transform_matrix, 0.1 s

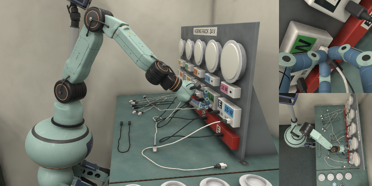R 573 -234 940, 81 1 -58, -58 -2 -81, 6, tips 0 -6 142, 12 6 144, -12 6 144. Base. Camera 248 -1053 1252, 6 96 -29, 100 -7 -4
matrix: 0.018 -0.580 0.814 0.573 -1.000 -0.021 0.007 -0.234 0.014 -0.814 -0.581 0.940; gripper: 0.006; thumb: 0.000 -0.006 0.142; index: 0.012 0.006 0.144; middle: -0.012 0.006 0.144
base: 0.000 0.000 0.000

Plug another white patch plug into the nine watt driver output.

matrix: 0.019 -0.577 0.817 0.582 -1.000 -0.022 0.008 -0.233 0.013 -0.817 -0.577 0.942; gripper: 0.010; thumb: 0.000 -0.002 0.140; index: -0.018 -0.004 0.122; middle: 0.018 -0.003 0.123
